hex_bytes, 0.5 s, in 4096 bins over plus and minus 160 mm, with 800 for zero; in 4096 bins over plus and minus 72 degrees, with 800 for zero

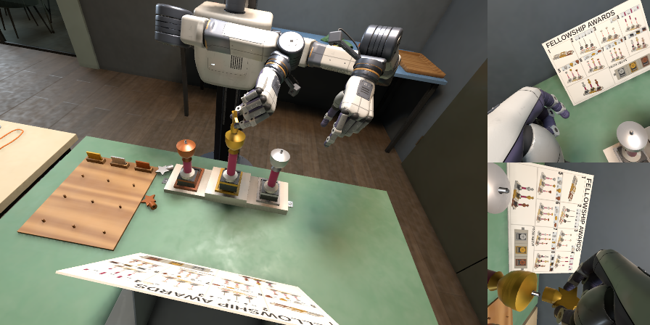R 23 330 492, -79 58 -21, 26 1 -97, 10, tips 16 30 124, 16 65 125, 7 44 63, -10 43 56, -22 42 51. L 245 325 471, -25 97 3, 14 0 99, 44, tips 15 -6 124, 15 -88 126, 6 -44 74, -10 -40 66, -21 -39 59. Base. Camera 1417, 8 69 72, 99 -12 0

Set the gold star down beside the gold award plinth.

89E7967E87E97DC821FFF80080080080080080080180D7F88008008008008008008008008008008008008A0800800800800800800800800800800800800800800800800800800
